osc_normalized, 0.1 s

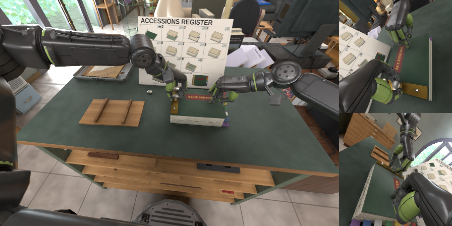R 496 -115 68, 8 35 -93, 20 91 36, 0, tips 21 44 80, 16 52 126, 6 44 75, -10 40 66, -20 34 61. L 494 32 81, 0 0 -100, -63 77 0, 16, tips 16 -32 124, 24 -62 125, 6 -64 126, -9 -41 57, -21 -41 52. Base. Head 7 49. Camera 99 9 435, 65 8 -75, 12 -99 0

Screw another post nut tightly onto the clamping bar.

[0.000, 0.000, 0.000, 0.000, 0.000, 0.000, 1.00, 0.000, 0.000, 0.000, 0.000, 0.000, 0.000, 0.000, 0.000, 0.000, 0.000, 0.000, 0.000, 0.000, 0.000, 0.000, 0.001, 0.003, 0.001, 0.002, 0.004, -0.234, 0.97, 0.000, 0.000, 0.000, 0.000, 0.000, 0.000, 0.000, 0.000, 0.000, 0.000, 0.000, 0.000, 0.000, 0.000, 0.000, 0.000, 0.000, 0.000, 0.000, 0.000]
